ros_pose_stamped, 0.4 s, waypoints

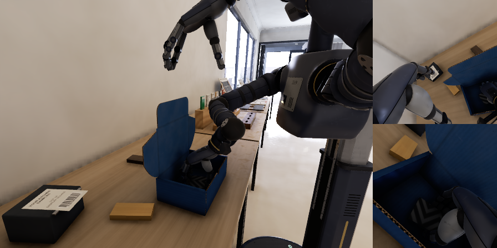R 445 161 869, 2 -1 -100, 99 -11 2, 53, tips 14 11 124, 21 80 126, 4 80 126, -12 76 121, -28 75 110. L 446 266 1247, 0 0 -100, -99 12 0, 96, tips 15 12 123, 21 -106 124, 4 -106 125, -13 -107 122, -28 -104 102. Base. Camera 414 722 1228, 11 -96 -26, -99 -12 0
right_pose: {position: {x: 0.4448, y: 0.1612, z: 0.8688}, orientation: {x: 0.745, y: 0.667, z: 0.003, w: 0.009}}
right_gripper: {position: 0.0535}
right_thumb: {thumb_x: 0.0144, thumb_y: 0.0112, thumb_z: 0.1245}
right_index: {index_x: 0.0206, index_y: 0.0796, index_z: 0.1256}
right_middle: {middle_x: 0.0040, middle_y: 0.0797, middle_z: 0.1256}
right_ring: {ring_x: -0.0125, ring_y: 0.0760, ring_z: 0.1206}
right_little: {little_x: -0.0278, little_y: 0.0745, little_z: 0.1096}
left_pose: {position: {x: 0.4461, y: 0.2658, z: 1.2468}, orientation: {x: 0.665, y: -0.747, z: -0.001, w: 0.001}}
left_gripper: {position: 0.0960}
left_thumb: {thumb_x: 0.0151, thumb_y: 0.0120, thumb_z: 0.1231}
left_index: {index_x: 0.0211, index_y: -0.1057, index_z: 0.1242}
left_middle: {middle_x: 0.0040, middle_y: -0.1062, middle_z: 0.1253}
left_ring: {ring_x: -0.0125, ring_y: -0.1069, ring_z: 0.1215}
left_little: {little_x: -0.0281, little_y: -0.1044, little_z: 0.1022}
base: {forward: 0.0000, left: 0.0000, turn_left: 0.000}

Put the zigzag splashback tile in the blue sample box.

right_pose: {position: {x: 0.4437, y: 0.1598, z: 0.9285}, orientation: {x: 0.748, y: 0.664, z: 0.002, w: 0.009}}
right_gripper: {position: 0.0721}
right_thumb: {thumb_x: 0.0144, thumb_y: 0.0034, thumb_z: 0.1245}
right_index: {index_x: 0.0208, index_y: 0.0901, index_z: 0.1258}
right_middle: {middle_x: 0.0041, middle_y: 0.0903, middle_z: 0.1256}
right_ring: {ring_x: -0.0125, ring_y: 0.0911, ring_z: 0.1213}
right_little: {little_x: -0.0278, little_y: 0.0926, little_z: 0.1086}
left_pose: {position: {x: 0.4462, y: 0.2653, z: 1.2470}, orientation: {x: 0.665, y: -0.747, z: -0.001, w: 0.001}}
